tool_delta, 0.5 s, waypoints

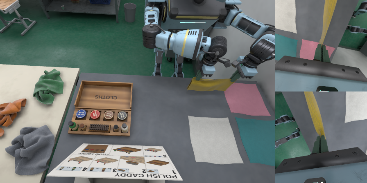R 364 586 484, 0 100 -1, -4 -1 -100, 2. L 564 586 481, -1 100 0, 3 0 100, 2. Base. Camera 770, 4 84 54, 100 -4 0

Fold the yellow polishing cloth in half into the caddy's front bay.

R499500500500500500498 L500500500500500500498 B503477500
